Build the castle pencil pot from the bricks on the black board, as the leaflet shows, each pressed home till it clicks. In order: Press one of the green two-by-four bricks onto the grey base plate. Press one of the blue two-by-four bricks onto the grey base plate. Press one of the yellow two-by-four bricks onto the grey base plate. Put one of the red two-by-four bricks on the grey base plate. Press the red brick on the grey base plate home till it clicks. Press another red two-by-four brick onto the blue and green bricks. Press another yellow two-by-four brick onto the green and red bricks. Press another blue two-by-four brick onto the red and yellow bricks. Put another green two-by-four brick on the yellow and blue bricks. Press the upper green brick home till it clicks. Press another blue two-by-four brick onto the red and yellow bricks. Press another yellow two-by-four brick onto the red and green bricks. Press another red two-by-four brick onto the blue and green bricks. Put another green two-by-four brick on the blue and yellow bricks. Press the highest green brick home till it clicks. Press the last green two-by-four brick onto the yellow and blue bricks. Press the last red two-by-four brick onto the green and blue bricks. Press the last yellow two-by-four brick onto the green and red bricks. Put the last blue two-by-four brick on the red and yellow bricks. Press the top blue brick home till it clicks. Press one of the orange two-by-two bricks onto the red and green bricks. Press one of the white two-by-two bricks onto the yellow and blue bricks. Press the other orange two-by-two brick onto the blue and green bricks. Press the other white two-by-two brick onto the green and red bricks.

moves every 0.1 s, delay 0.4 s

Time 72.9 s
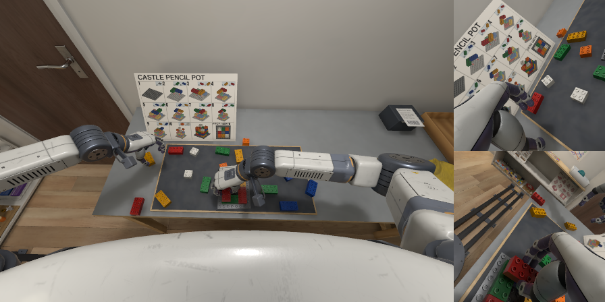C558 R496655307500600500400500499026t515525624i524567625m506566625r490543555l478542551e599595295 L429637335500600500445500417054t515488625i524419626m507418625r490460566l479461559e359564260 E499558

R500503500501499501500
R499505500501498502500
R499506499
R499504499
R500503500500499500500
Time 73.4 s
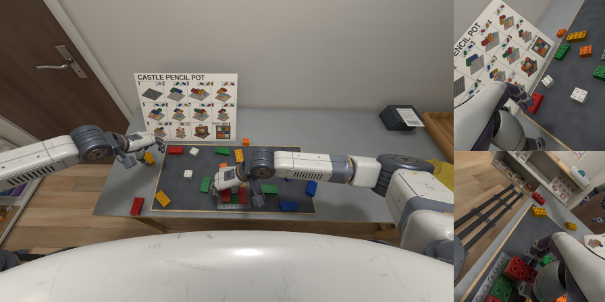C558 R495655306500600500400500499026t515525624i524567625m506566625r490543555l478542551e599595294 L429637335500600500445500417054t515488625i524419626m507418625r490460566l479461559e359564260 E499558

hold
hold
hold
R500505500t503533488i497484495m500484494r500500501l500500501
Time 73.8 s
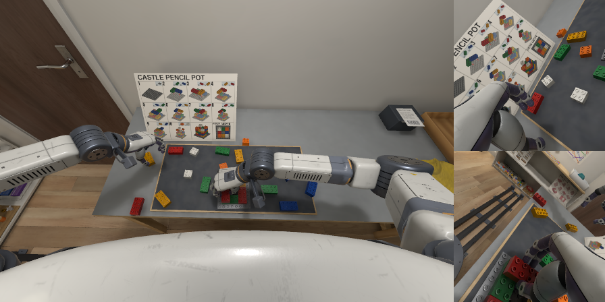C558 R495657306498600501400498497026t515525624i524567625m506566625r490543555l478542551e599596294 L429637334500600500445500417054t515488625i524419626m507418625r490460566l479461559e359564260 E499558

R500509500t504540483i497480493m499480492
R501513500t504541481i497479492m499479491
R501515500i498480493l501500500
R501516500t505542481r500500499
R501515500
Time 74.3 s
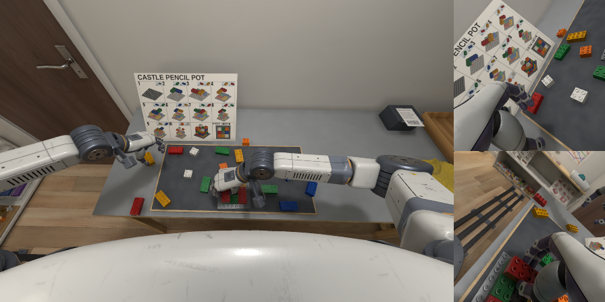C558 R495657307498600501400498496026t515525624i523566625m507565625r490543556l478542551e599596294 L429637335500600500445500417054t515488625i524419626m507418625r490460566l479461559e359564260 E499558

hold
hold
hold
hold
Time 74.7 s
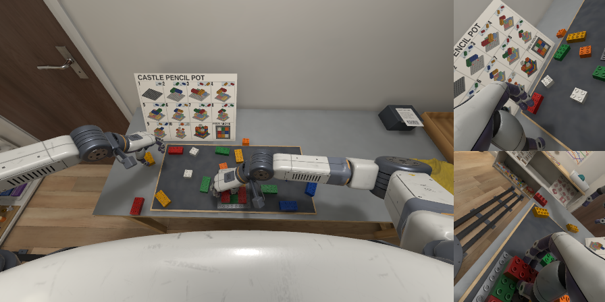C558 R494659307497600501400497496025t516525624i524565625m507564624r490543556l478542551e598596294 L429637335500600500445500417054t515488625i524419626m507418625r490460566l479461559e359564261 E499558

hold
R502507500t502523493i499490497m499490496
R502501500t501500500i500499500m500499500
R501500500t500498500i500502500m500502500
R501500500t500496500i500504500m500503500
Rt499491499i500511500m500510500r500499502l500499501
R501498500t499488499i500516500m500517500r500497503l501498505
R501489502t500492500i500510500m500513500r500499505l500499503
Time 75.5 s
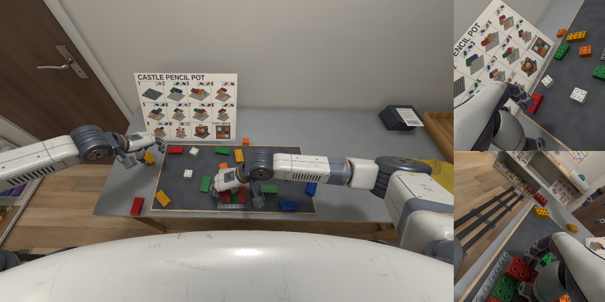C558 R495658307498600501400498496027t516523624i524565625m507565624r490543556l478542551e599596294 L429637335500600500445500417054t515488625i524419626m507418625r490460566l479461559e359564260 E499558

R502480507t500497501m500506501r500499503l501497503
R508479524500499500500r500500502l501498503
R514485541500497499500r500500502
R518493555500497499500t500501500i500500501r500500502l500500502
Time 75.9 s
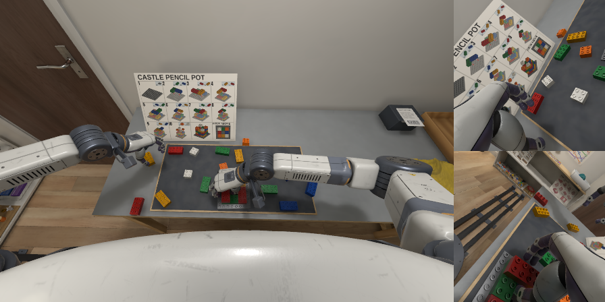C558 R495658306498600501400498496047t515514624i524577625m507576625r490542558l478541553e599596294 L429637335500600500445500417054t515488625i524419626m507418625r490460566l479461559e359564260 E499558

R519499558499497499500r500500502
R519503559499497500500r500500502l500500501
R519505558500497500500r500500502l500500501
R517508554500497500500r500500502
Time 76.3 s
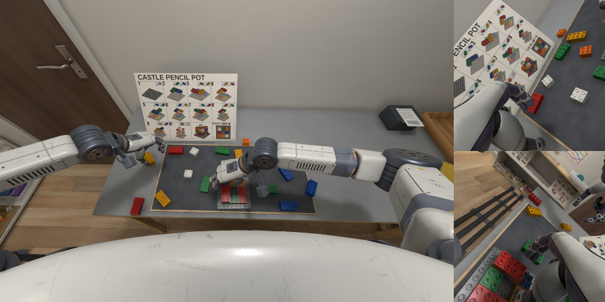C558 R498651314499600501400499495055t515511624i524581625m507582625r490541562l479538557e600591297 L429637335500600500445500417054t515488625i524419626m507418625r490460566l479461559e359564260 E499558

R515511546500497499500l500501501
R511513534
R507513522e488501507
R504509510
